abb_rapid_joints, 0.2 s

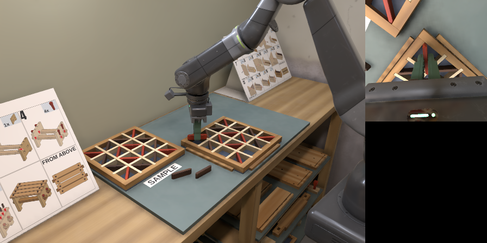R joints -20 44 83 0 53 -31, 570 119 52, 0 0 -100, 78 -62 0, 7. Torso joints 487. Base. Camera -85 767 575, 66 -59 -46, -67 -74 -1
MoveAbsJ [-20.3,43.8,83.2,0.0,53.1,-31.1], vmax, fine, tool0;
g_MoveTo 6.8;
Set_torso [486.7];
Set_base [0.0,0.0,0.0];

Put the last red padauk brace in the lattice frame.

MoveAbsJ [-20.2,44.7,83.5,0.1,51.8,-31.3], vmax, fine, tool0;
g_MoveTo 0.0;
